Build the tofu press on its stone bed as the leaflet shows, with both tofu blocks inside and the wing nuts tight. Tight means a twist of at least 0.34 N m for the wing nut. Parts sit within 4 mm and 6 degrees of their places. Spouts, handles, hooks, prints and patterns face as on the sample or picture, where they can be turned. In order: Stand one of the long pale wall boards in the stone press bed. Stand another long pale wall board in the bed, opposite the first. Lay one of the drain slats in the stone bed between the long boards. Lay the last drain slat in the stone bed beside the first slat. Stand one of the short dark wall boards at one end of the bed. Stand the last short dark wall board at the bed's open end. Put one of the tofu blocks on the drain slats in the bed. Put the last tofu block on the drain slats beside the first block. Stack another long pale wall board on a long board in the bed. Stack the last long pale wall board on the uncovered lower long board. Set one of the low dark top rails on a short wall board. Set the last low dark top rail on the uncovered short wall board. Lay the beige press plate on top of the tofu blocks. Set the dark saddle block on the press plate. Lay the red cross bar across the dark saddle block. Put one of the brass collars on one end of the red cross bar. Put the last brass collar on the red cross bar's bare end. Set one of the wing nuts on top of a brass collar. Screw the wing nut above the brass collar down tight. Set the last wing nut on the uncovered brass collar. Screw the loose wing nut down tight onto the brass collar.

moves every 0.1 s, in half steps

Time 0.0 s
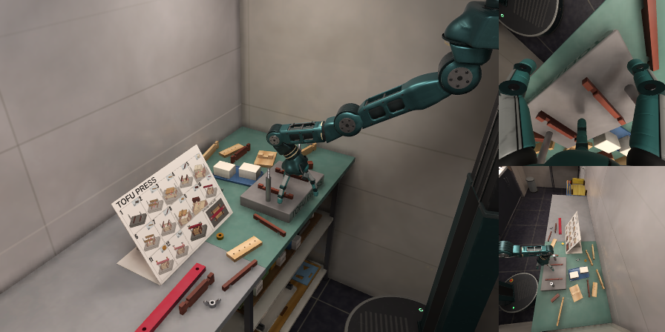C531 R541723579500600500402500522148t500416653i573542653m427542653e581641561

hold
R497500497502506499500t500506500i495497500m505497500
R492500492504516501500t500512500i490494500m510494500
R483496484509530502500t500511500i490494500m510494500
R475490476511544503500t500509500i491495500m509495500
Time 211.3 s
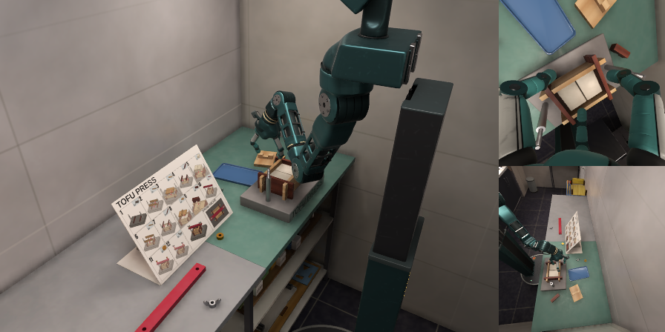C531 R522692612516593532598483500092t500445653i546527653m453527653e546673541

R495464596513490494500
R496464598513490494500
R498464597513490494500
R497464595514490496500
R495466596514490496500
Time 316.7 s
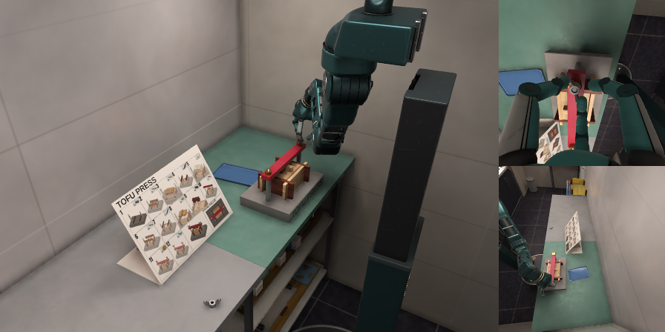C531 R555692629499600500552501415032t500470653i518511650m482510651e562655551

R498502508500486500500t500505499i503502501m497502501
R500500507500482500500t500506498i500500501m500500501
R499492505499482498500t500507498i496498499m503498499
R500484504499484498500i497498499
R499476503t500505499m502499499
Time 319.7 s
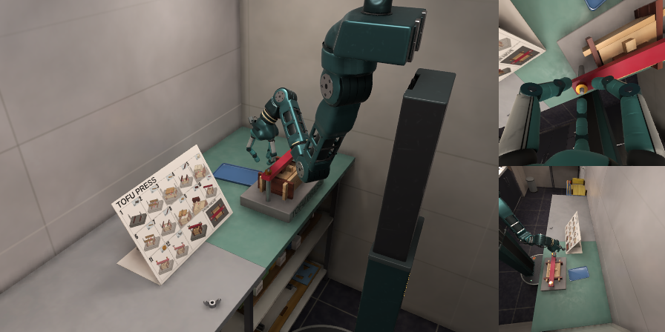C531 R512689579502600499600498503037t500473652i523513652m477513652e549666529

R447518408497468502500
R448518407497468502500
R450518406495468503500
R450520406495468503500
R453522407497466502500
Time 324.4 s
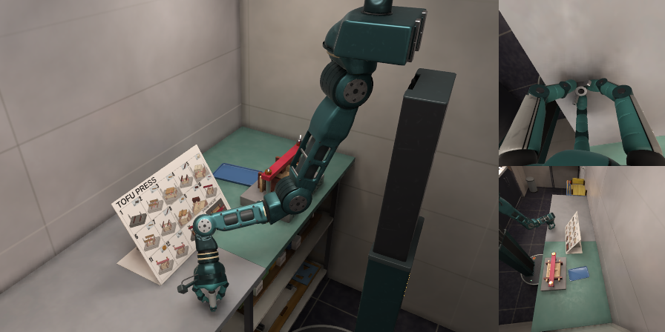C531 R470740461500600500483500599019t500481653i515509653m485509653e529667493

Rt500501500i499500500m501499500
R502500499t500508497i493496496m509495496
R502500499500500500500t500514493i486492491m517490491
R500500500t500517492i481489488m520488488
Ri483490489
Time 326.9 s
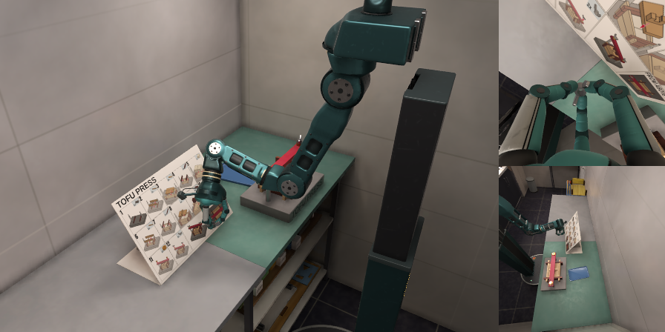C531 R468712523500600496534504594014t500484652i511507651m487508652e532667512

R504470603500524500500t500513493i487491492m516488489
R502468604500524500500t500512494i489492493m514489491
R502468604500522500500t500510495i491493494m512490492
R501468602500520500500t500511495i490493494m513489492
R503468601500520500500i491493494m512490492
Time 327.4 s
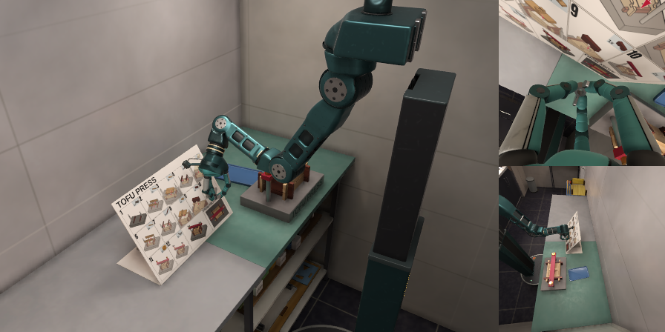C531 R469704551499600495552505585014t500483652i512507651m486508652e528662525

R503466601502518499500i491493494m512490492
R504464603503518501500i491493495m512490493
R504462603503516501500i491493495m512489493
R505460600503514501500i491493495m512489492
R508458598503514498500i490492494m513489492
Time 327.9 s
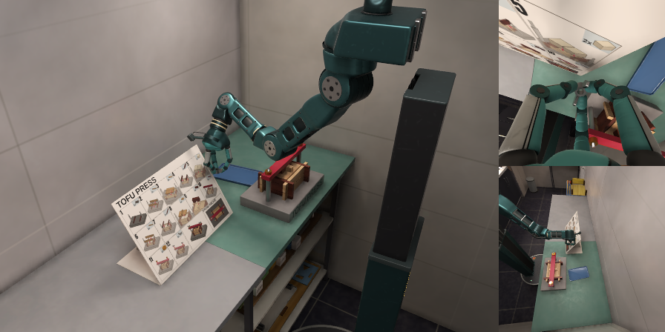C531 R470694578498600496565504576014t500483652i512507651m486508652e523652542

R510458597503512498500i490492494m513489492
R511458592503510498500t500512494i489491493m514488491
R513460583503508498500i489491493m514488491
R511470561503506498500t500511495i491493495m512489492
R508480540504504500500i492493495m512489492
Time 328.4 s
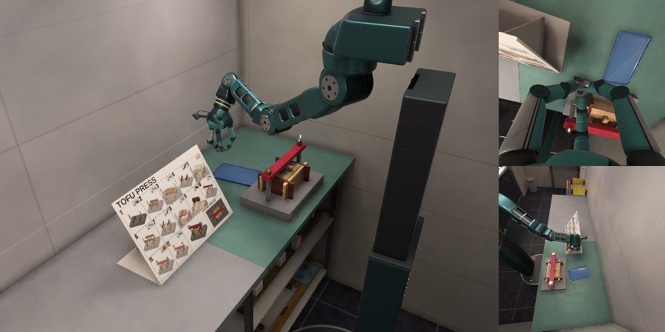C531 R473685599500600499571501571014t500483652i512507651m486508652e521638557

R504490519i492493495m512489492
Ri492493495m512489492
R499500498i492493495m512489492
Ri492493495m512489492
Ri492493495m512489492
Ri492493495m512489492
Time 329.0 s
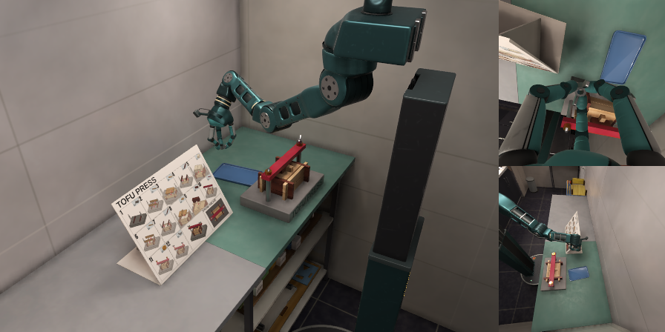C531 R473684601500600500571500571014t500483652i512507651m486508652e521636558

Ri492493495m512488492 B497500500
Ri492493495m512488492 B486500500
Ri492493495m512488492 B472500500
R507494496500500500500i492493495m512488492 B458500500
Ri492493495m512488492 B448500500
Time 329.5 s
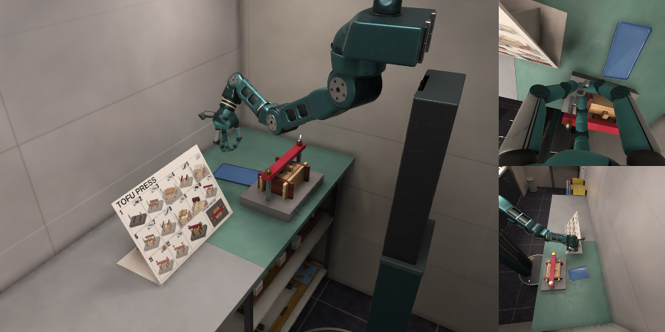C531 R481685596501600500571500571014t500483652i512507651m486508652e530636553

Ri492493495m512488492 B441500500
Ri492493495m512488492 B439500500
Ri492493495m512488492 B441500500
Rt500512494i493493495m512488492 B447500500
Ri493493495m512488491 B457500500
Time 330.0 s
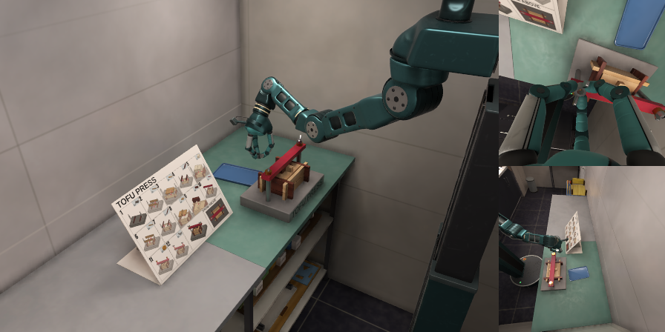C531 R510684581500600500571500571014t500483652i512507651m486508652e557636539

Ri493493495m512488491 B469500500
Ri493492496m512488492 B484500500
Ri493492495m511488492
Ri492492495m512488492
Ri492492495m512488492
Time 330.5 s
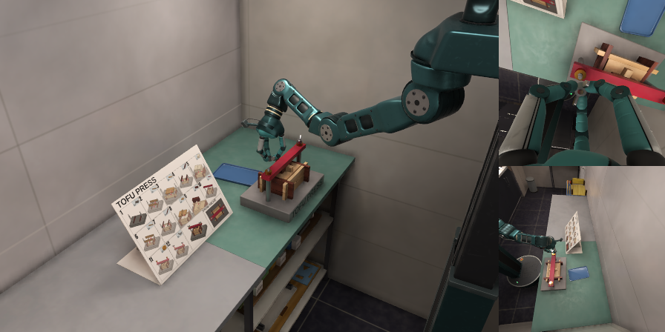C531 R517684577500600500571500571014t500483652i512507651m487508651e565636535

Rt500513494i492492495m512487492
Ri491491494m513487491
Ri491491494m513487491
Rt500513493i491491494m513487490
Ri491491494m513487490
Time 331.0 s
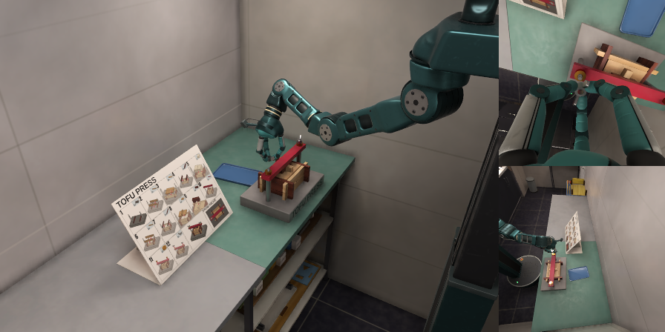C531 R517684577500600500571500571014t500483652i512507651m487508652e565636535

Ri491491494m513487490
Ri491491494m513487491
R502496499i491491494m513487491
R503488498i491491494m513487491
R502484496i491491494m513487491
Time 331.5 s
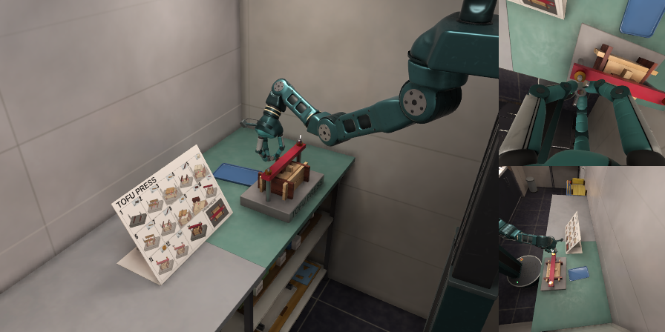C531 R517683577500600500571500571014t500483652i512507651m487508651e565636535

R501496497i491491494m513487491
R500512500i491491494m513487491
R500512500i491491494m513487491
R500504500i491491494m513487491
Ri491491494m513487491
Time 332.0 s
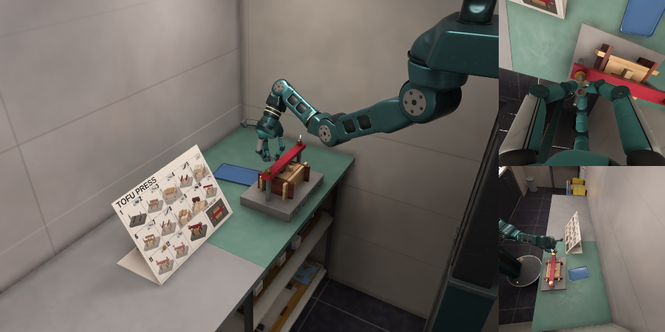C531 R517684577500600500571500571014t500483652i512507651m487508651e565637534

Rt500514493i491491494m513486491
Ri492491494m513486491
R500500500i492491494m513486491
R500508500i492491495m513486491
R500518500i492491495m513486491
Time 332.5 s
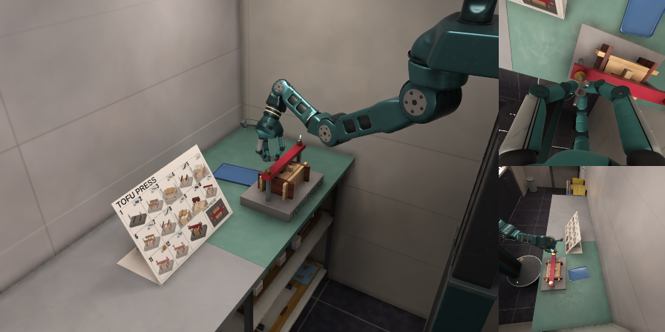C531 R517684577500600500571500571014t500484652i512507651m486508651e565637534

R500528500i492491495m513486491
R499532498i492491495m513486491
R499528498i492491495m513486491
R500520500i492491495m513486491
R500514500i492491495m513486491
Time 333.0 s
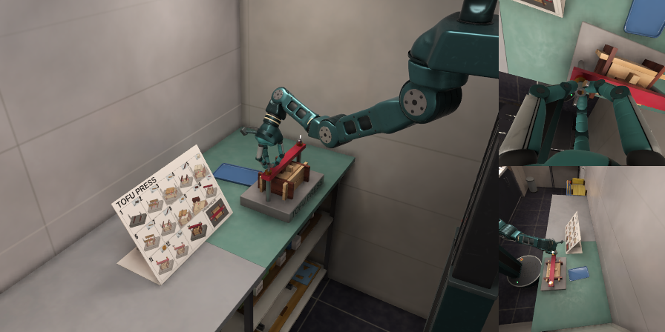C531 R517692576500600500571500571014t500484652i512507651m486508651e565637534

R500512500i492491495m513486491
R502508499i492491495m513486491
Ri492491495m513486491
Rt500515493i491490494m514485490
Ri491490494m514485490
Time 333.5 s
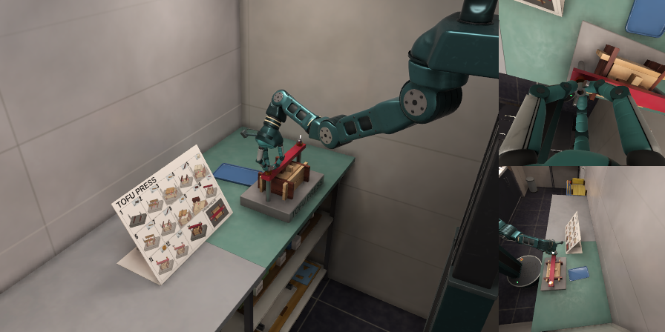C531 R517693576500600500571500571014t500484652i512507652m486508651e565638534

Ri491490494m514485490
Rt500515492i490490493m515485489
R499500503t500517491i488488492m517483488
R499502503502518499500i488489492m517483488
R501502502502548499500t500516492i489489492m517483488
R501504502500570500500i489489492m517483487
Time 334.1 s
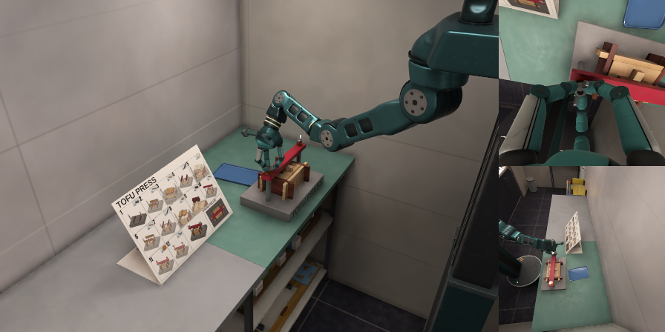C531 R517694576501600500581499559013t500484652i511507651m486508652e567641531

R501504502500576500500i489489492m517483487
R501502502500558500500t499515492i491490494m515484489
R501502502501528502500t499516491i489489492m517483487
Rt499517491i489489492m517483487
Rt499514493i491490494m515484489
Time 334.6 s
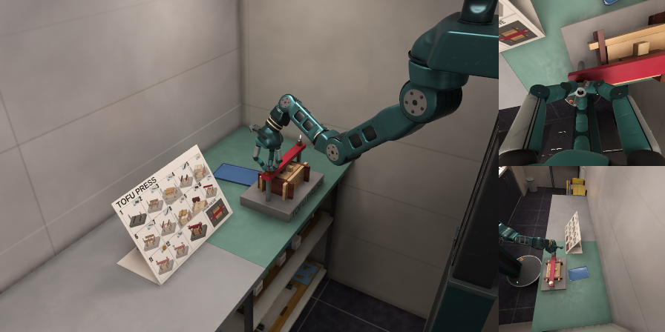C531 R517694576500600500597500523013t500484651i511507651m486508652e570648526

Rt500511494i493492494m513486490
Rt500494499i504502500m496502500
Rt500486504i505503500m493504502
Rt500485504i510506504m490506504
R498502501499500498500t500485503i510506504m490506503
Rt500485502i510506503m490506503
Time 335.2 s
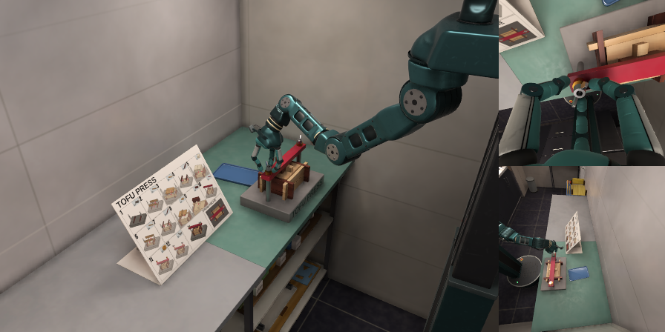C531 R517694577500600500597500522038t500467655i520512654m477513655e570648526

Rt500485502i510506503m490506503
Rt500485501i510506502m489506502
Rt500485500i511506502m489506502
Rt500484499i510506501m490506500
Rt500484499i510506501m491505500
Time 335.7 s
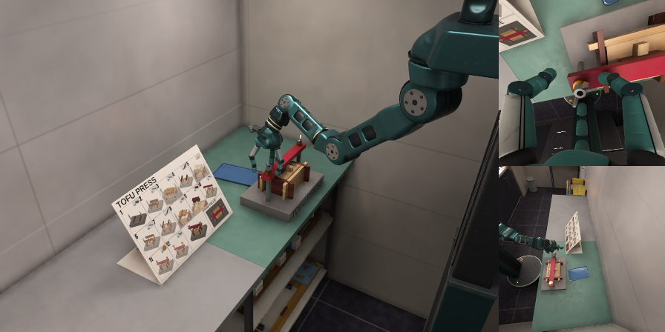C531 R517694577500600500597500523079t500443656i536521657m461522658e570648526

Rt500485497i509505500m492504499
Rt500487497i508505499m492505499
Rt500494498i508504498m493504498
R509498499t500508498i511507495m491505495
R521496504t500505499i514508496m488507496
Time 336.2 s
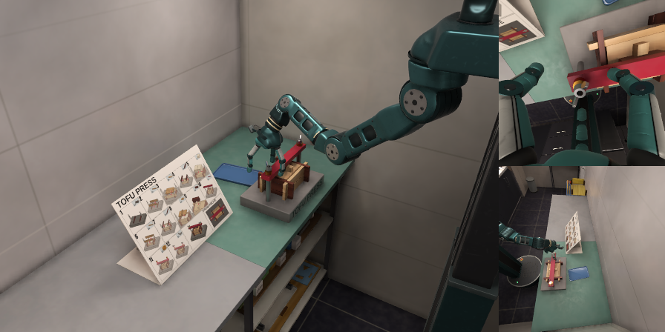C531 R518694576500600500597500523107t500429653i549528656m450529655e570648526

R535494507t500499499i514508497m487507497
R546494510m491505499
R545494508
R534494505
R520496518t500499500
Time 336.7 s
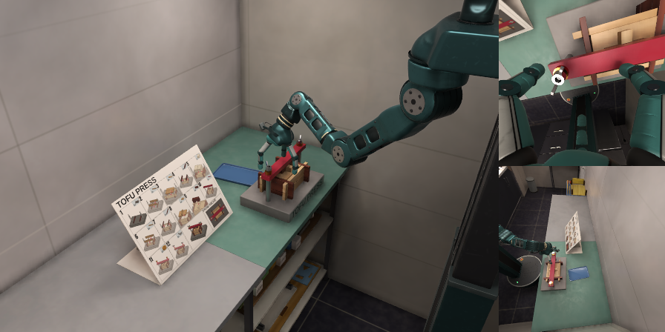C531 R528692579500600500597500523127t500428652i562536653m438536653e575650526

R510500536500498500500
R515500545
R532500537500496500500
R544500518
R550500498502496499500
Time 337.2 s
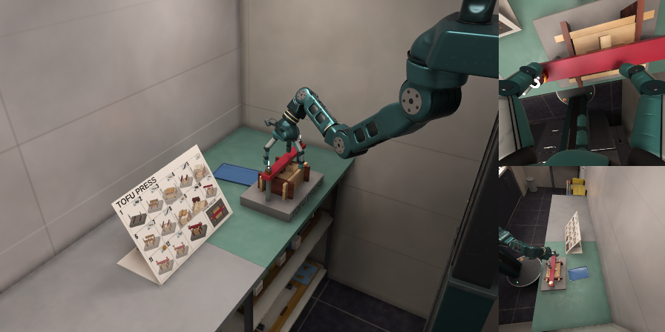C531 R534692587500600500597500525129t500425652i562536653m438536653e578647532

R545500478t500503501
R532500464500498500500t500504501
R513502455t500505501
R493502453499496498500t500505501
R471500459499494498500
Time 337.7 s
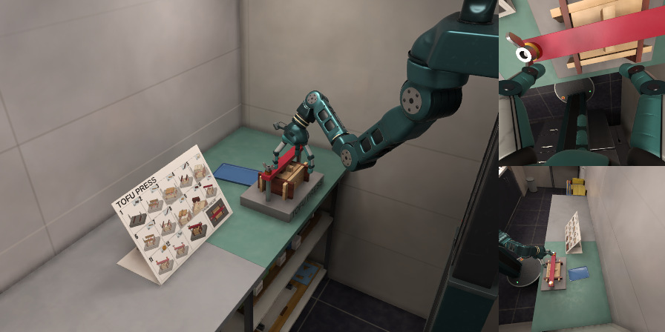C531 R540693578500600500596500527126t500430653i562536653m438536653e582654525

R456500473
R449500493500496500500t500498500
R450500514t500496499
R461500536501496502500t500495499
R478500548t500494499
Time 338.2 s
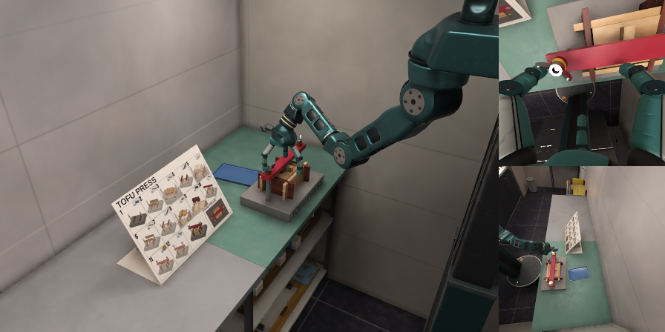C531 R529693578501600500595499530125t500432653i562536653m438536653e576650527

R499500552501498502500t500494499
R518500550500498500500t500496499
R534500538500498500500
R546500519500498500500
R549500496501498502500t500503501
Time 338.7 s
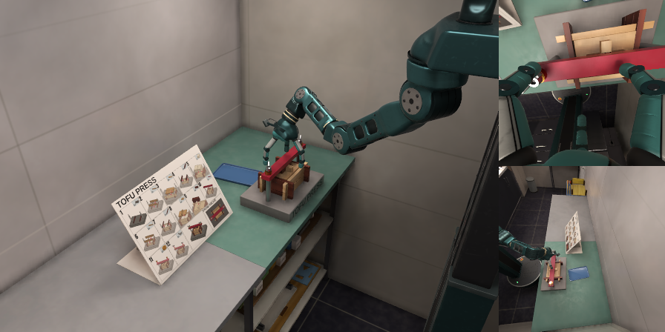C531 R534693588500600500594500533131t500423651i562536653m438536653e577644534

R545500478500498500500t500504501
R530500461500498500500t500506501
R512500451500496500500t500506501
R489502451t500505501
R468502459
